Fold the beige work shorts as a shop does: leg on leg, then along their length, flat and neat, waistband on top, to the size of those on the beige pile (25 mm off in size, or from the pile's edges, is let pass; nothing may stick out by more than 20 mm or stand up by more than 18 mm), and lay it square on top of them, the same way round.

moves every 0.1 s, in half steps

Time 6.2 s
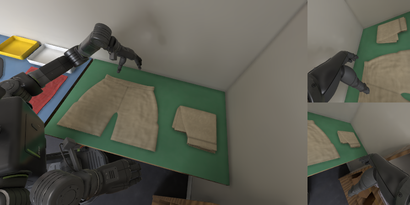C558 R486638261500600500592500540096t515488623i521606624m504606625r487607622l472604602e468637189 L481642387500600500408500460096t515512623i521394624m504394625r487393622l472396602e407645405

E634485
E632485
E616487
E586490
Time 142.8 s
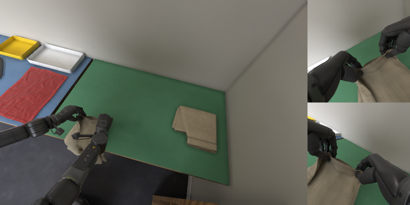C558 R445698334477590536511465593000t516543622i521557625m503554625r488551622l473553609e443624228 L417698340537590523469535411001t515462624i520445626m504447625r488452622l472450609e324655267

hold
R499498496
hold
R500498494
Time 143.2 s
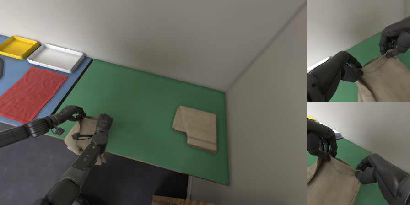C558 R445698334477590536511465593000t516543622i521557625m503554625r488551622l473553609e443624228 L417698340537590523469535411001t515462624i520445626m504447625r488452622l472450609e324655267

R501496492
hold
hold
hold
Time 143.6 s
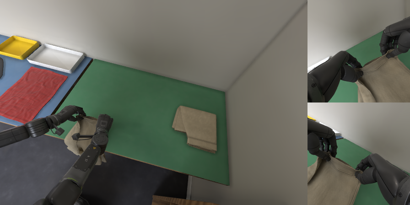C558 R446698333477590536511465593000t516543622i521557625m503554625r488551622l473553609e444623228 L417698340537590523469535411001t515462624i520445626m504447625r488452622l472450609e324655267

hold
hold
hold
hold
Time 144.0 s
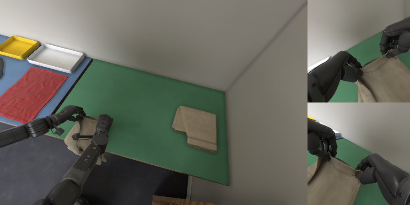C558 R446698333477590536511465593000t516543622i521557625m503554625r488551622l473553609e444623228 L417698340537590523469535411001t515462624i520445626m504447625r488452622l472450609e324655267

hold
hold
hold
R499498487e519502488 L498496491502500499500
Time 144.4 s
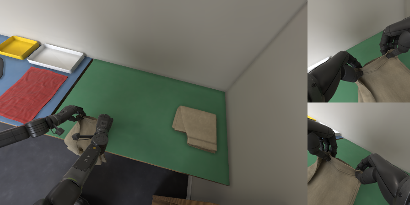C558 R446698333478590536511465593000t516543622i521557625m503554625r488551622l473553609e444623228 L417698340537590523469535411001t515462624i520445626m504447625r488452622l472450609e324655267

R496492480503500497500 L495492483502500496500
R493486474505498496500 L492490475503500495500
R489482470505496496500 L492488470505502493500e471514494
R487480464506496495500 L491486465505502490500
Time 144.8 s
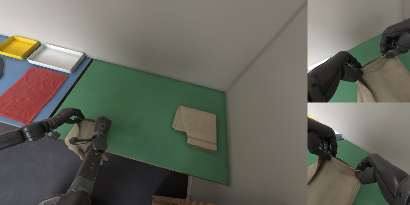C558 R445696329479590538509463592000t516543622i521557625m503554625r488551622l473553609e454623221 L416696335540588525470538413001t515462624i520445626m504447625r488452622l472450609e319658266

R485478462508496493500 L488486462506504489500
R487472458508496491500 L490484458508504488500
R486468457509496492500 L489482457508506488500
R487466455509496492500 L489480454507506486500
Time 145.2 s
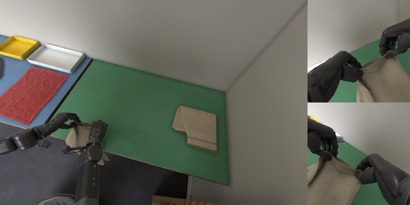C558 R443691320484589543504457590000t516543622i521557625m503554625r488551622l473553609e465633207 L414693327548583528471545416001t515462624i520445626m504447625r488452622l472450609e312664262

R484468455509496492500 L486480454507508486500
R483466454509498489500 L486478451508508485500
R485466452509498489500 L486478451511510485500
R486464451509498489500 L488476450511510485500e462520475
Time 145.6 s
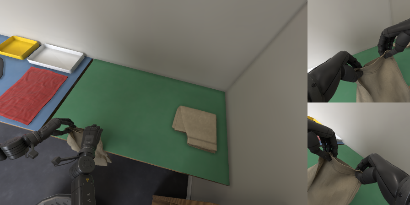C558 R440684311490587548499452588000t516543622i521557625m503554625r488551622l473553609e470640195 L412689317558576529471553420001t516462624i520445626m504447625r488452622l472450609e304669256

R485466452509498489500 L487478452511512485500
R483466454508500488500 L489478454511512485500
R484466455508500488500 L487478455509514486500i500516494
R486466457508500488500 L489476457509516486500
